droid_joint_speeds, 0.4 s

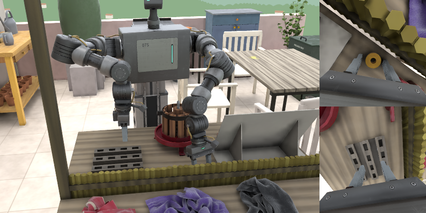R joints 107 31 -117 111 -68 7 -94, 492 -233 151, 0 0 -100, 99 -14 0, 47. L joints 89 -4 -128 62 -54 1 -2, 641 71 16, 25 7 -97, 27 -96 0, 58. Torso joints 749. Base. Camera 1662 -349 802, -89 21 -41, 23 97 -2

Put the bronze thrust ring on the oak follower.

[0.00, 0.00, 0.00, 0.00, 0.00, 0.00, 0.00, 0.58, 0.00, 0.00, 0.00, 0.00, 0.00, 0.00, 0.00, 0.72, 0.000, 0.000, 0.000, 0.000]
